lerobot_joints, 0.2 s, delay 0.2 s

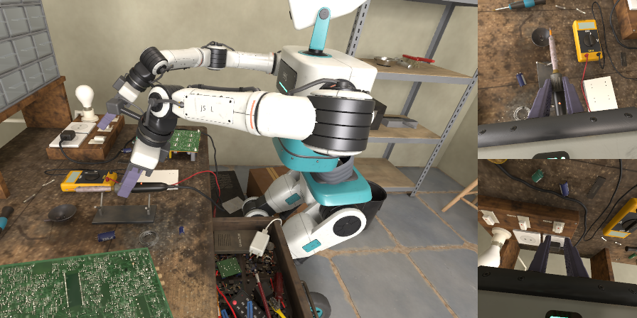R joints 92 4 -87 62 -124 72 -121, 705 1 110, 64 2 -77, -4 100 -1, 28. L joints 119 59 -122 102 92 -55 47, 569 292 80, 45 -14 -88, 4 -98 18, 24. Torso joints 212. Base. Camera 384 824 486, -12 -85 -51, -99 9 9
{"right_j1.pos": 91.8, "right_j2.pos": 4.4, "right_j3.pos": -86.5, "right_j4.pos": 61.6, "right_j5.pos": -123.8, "right_j6.pos": 72.0, "right_j7.pos": -120.9, "right_grip.pos": 22, "left_j1.pos": 119.4, "left_j2.pos": 58.5, "left_j3.pos": -122.4, "left_j4.pos": 102.1, "left_j5.pos": 91.6, "left_j6.pos": -54.6, "left_j7.pos": 47.2, "left_grip.pos": 19, "t1.pos": 212.2, "forward.pos": 0.0, "left.pos": 0.0, "turn_left.pos": 0.0}

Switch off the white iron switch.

{"right_j1.pos": 91.7, "right_j2.pos": 4.6, "right_j3.pos": -86.4, "right_j4.pos": 61.8, "right_j5.pos": -123.8, "right_j6.pos": 71.9, "right_j7.pos": -120.7, "right_grip.pos": 22, "left_j1.pos": 119.5, "left_j2.pos": 58.4, "left_j3.pos": -122.5, "left_j4.pos": 102.3, "left_j5.pos": 91.5, "left_j6.pos": -54.7, "left_j7.pos": 47.5, "left_grip.pos": 10, "t1.pos": 212.2, "forward.pos": -0.1, "left.pos": 0.0, "turn_left.pos": 0.0}
